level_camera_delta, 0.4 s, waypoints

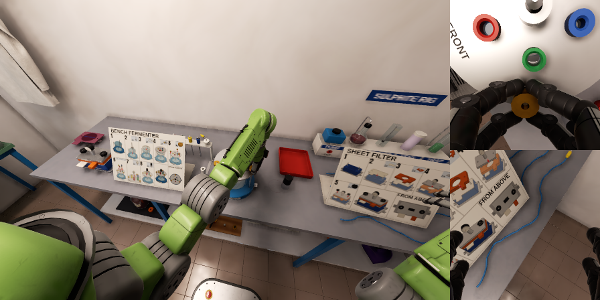R 678 451 172, 53 82 22, 39 0 -92, 126, tips 18 -74 147, 18 74 147, -18 74 147, -18 -74 147. L 125 558 444, 0 100 0, 56 0 83, 0, tips 19 8 146, 18 -9 146, -18 -9 146, -18 8 146. Base. Camera 1569, 0 70 71, 100 0 0

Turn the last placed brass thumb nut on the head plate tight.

R500500500500500500500t500500500i500500500m500500500r500500500 L500501500500610500499t500501500i500501500m500499500r500499500 B500500500
